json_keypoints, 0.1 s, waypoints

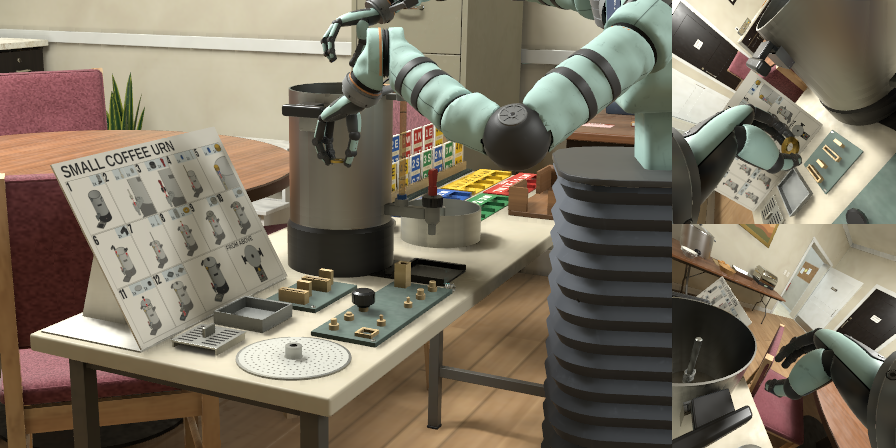R 568 -214 371, 16 32 -93, 93 26 25, 26, tips 13 20 105, 21 58 105, 6 59 105. L 529 145 241, 0 1 -100, -87 49 0, 22, tips 12 -23 105, 20 -57 106, 6 -57 105. Base. Camera 311 1824 548, 13 -96 -24, -99 -13 0
{"right": {"points": [548.7, -252.2, 483.4, 546.5, -219.7, 365.6, 589.7, -207.7, 377.2], "thumb": [12.6, 19.8, 104.9], "index": [20.5, 58.4, 104.9], "middle": [5.9, 59.2, 104.7]}, "left": {"points": [528.5, 144.6, 360.6, 510.6, 155.6, 240.6, 547.0, 135.1, 240.6], "thumb": [12.5, -22.8, 105.0], "index": [19.9, -57.2, 105.6], "middle": [5.8, -57.2, 105.3]}, "base": [0.0, 0.0, 0.000]}

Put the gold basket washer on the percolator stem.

{"right": {"points": [548.6, -251.8, 483.5, 546.5, -219.2, 365.7, 589.5, -207.3, 377.3], "thumb": [12.8, 20.6, 104.3], "index": [20.5, 58.5, 104.9], "middle": [5.9, 59.3, 104.7]}, "left": {"points": [536.1, 115.8, 404.0, 524.1, 122.3, 284.0, 548.0, 108.6, 284.0], "thumb": [13.5, -33.4, 102.5], "index": [19.1, -52.3, 104.5], "middle": [5.6, -52.4, 103.7]}, "base": [-0.1, -0.1, 0.001]}
